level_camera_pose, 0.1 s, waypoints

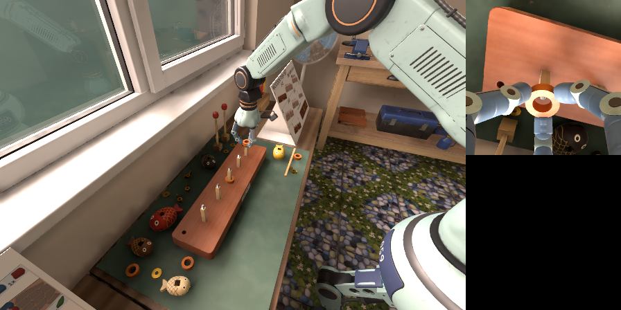R 50 472 671, 0 100 5, -62 4 -78, 25, tips 0 -21 146, 17 10 145, -18 11 146. Base. Camera 592, -1 63 78, 100 1 0
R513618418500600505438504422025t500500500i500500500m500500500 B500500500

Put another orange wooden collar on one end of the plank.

R513621418500600505438504422011t500509496i488494494m513493493
